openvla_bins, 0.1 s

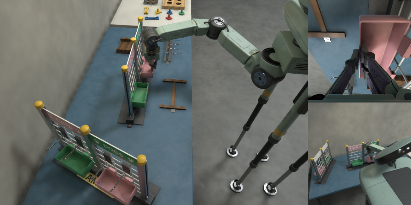R -1 -218 1274, 7 45 89, -99 -6 10, 2. Base. Camera 931, 0 -66 -75

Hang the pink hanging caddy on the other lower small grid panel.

123 128 128 128 128 128 0 128 128 128
